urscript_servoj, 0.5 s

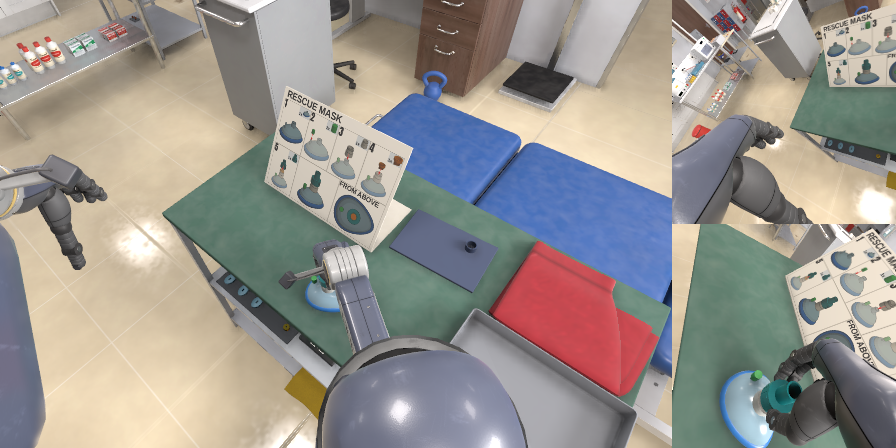R joints 39 10 -45 90 8 -60 0, 505 -178 102, 0 1 -100, 99 12 0, 30, tips 15 23 124, 24 68 125, 6 69 125, -10 42 56, -22 42 51. L joints 37 83 -51 118 62 -115 61, 431 145 470, 0 0 -100, -100 0 0, 96, tips 15 12 123, 21 -106 124, 4 -106 125, -13 -107 122, -28 -104 102. Torso joints 751. Base. Camera 42 -163 888, 61 -6 -79, -16 -99 -5
servoj([0.6877, 0.1741, -0.7936, 1.5690, 0.1357, -1.0459, -0.0023]) # right
rq_move(175) # right
set_thumb([0.015, 0.023, 0.124]) # right
set_index([0.024, 0.068, 0.125]) # right
set_middle([0.006, 0.069, 0.125]) # right
set_ring([-0.010, 0.042, 0.056]) # right
set_little([-0.022, 0.042, 0.051]) # right
servoj([0.6473, 1.4399, -0.8970, 2.0658, 1.0768, -2.0127, 1.0603]) # left
rq_move(0) # left
set_thumb([0.015, 0.012, 0.123]) # left
set_index([0.021, -0.106, 0.124]) # left
set_middle([0.004, -0.106, 0.125]) # left
set_ring([-0.013, -0.107, 0.122]) # left
set_little([-0.028, -0.104, 0.102]) # left
set_torso([0.751])
set_base([0.000, 0.000, 0.0000])

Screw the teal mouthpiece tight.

servoj([0.1038, 0.2900, -0.5238, 1.4067, -0.4727, -1.4726, 1.2919]) # right
rq_move(215) # right
set_thumb([0.018, 0.053, 0.114]) # right
set_index([0.022, 0.052, 0.120]) # right
set_middle([0.006, 0.055, 0.120]) # right
set_ring([-0.010, 0.043, 0.056]) # right
servoj([0.6463, 1.4402, -0.8972, 2.0652, 1.0765, -2.0124, 1.0607]) # left
set_base([0.000, 0.000, 0.0003])
